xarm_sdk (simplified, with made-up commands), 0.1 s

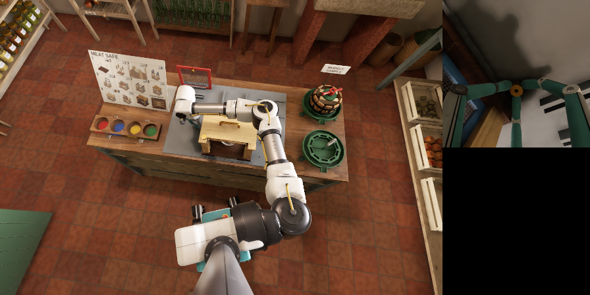R 599 -11 25, -5 -14 -99, 98 16 -8, 18, tips 0 -14 199, 14 8 199, -13 8 199. Base. Camera 55 -16 1074, 35 -7 -93, -21 -98 0
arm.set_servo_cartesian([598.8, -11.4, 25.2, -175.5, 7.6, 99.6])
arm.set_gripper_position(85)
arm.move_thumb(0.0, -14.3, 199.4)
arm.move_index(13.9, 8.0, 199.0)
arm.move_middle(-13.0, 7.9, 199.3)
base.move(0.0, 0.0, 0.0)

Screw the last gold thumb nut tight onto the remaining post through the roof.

arm.set_servo_cartesian([599.3, -10.1, 28.0, -175.5, 7.7, 99.6])
arm.set_gripper_position(9)
arm.move_thumb(0.0, -7.1, 196.9)
arm.move_index(5.3, 3.1, 196.3)
arm.move_middle(-4.6, 2.2, 195.7)
base.move(0.0, 0.2, 0.0)
